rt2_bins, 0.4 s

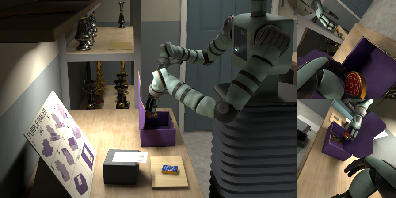R 400 -229 939, 0 0 -100, 53 85 0, 55, tips 13 5 105, 18 73 105, 3 73 105. L 471 42 906, 22 4 -98, -15 99 0, 45, tips 13 -5 105, 18 -64 105, 3 -61 105. Base. Camera 578 1565 1452, -6 -95 -30, -100 7 0

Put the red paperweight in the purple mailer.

0 128 128 128 128 128 128 79 128 128 128 128 128 128 128 128 128 134 106 68 129 125 122 159 128 128 128 128 128 128 128 128 128 128 128 128
